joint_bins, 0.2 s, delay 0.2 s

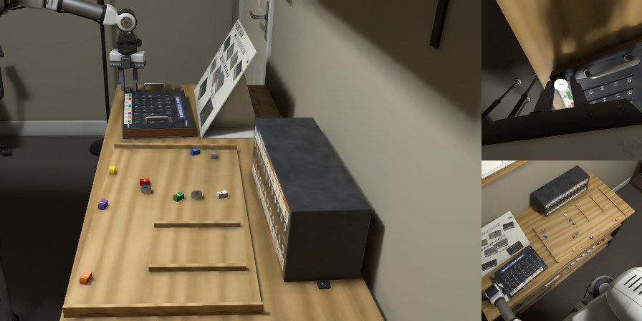R joints -102 102 106 93 79 74 -78, 529 460 852, 0 0 -100, 100 1 0, 31. Torso joints 628. Base. Camera 874 -1287 1462, 2 89 -45, 100 0 5

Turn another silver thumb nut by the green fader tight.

130 133 133 127 122 123 41 71 127 128 128 128
